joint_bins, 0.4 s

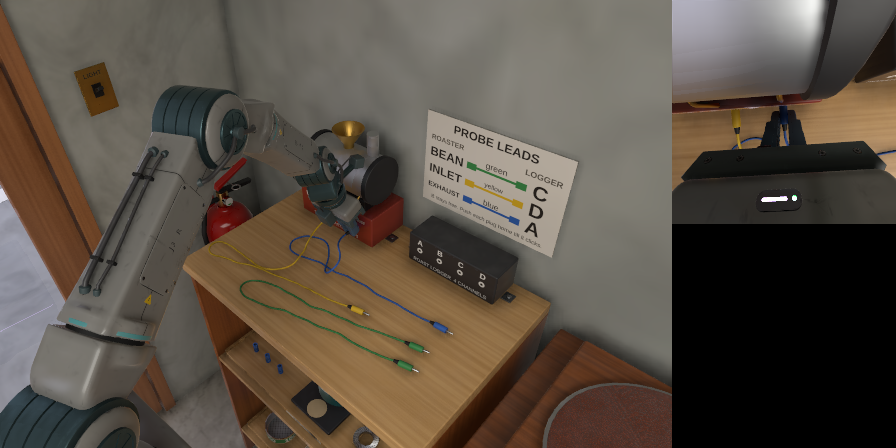R joints -19 54 -3 82 -17 24 36, 723 169 899, 40 -4 -92, -8 -100 1, 11. Torso joints 580. Base. Camera 45 -415 1629, 57 53 -63, 64 -76 -5

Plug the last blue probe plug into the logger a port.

129 128 129 128 128 128 127 57 128 128 128 128
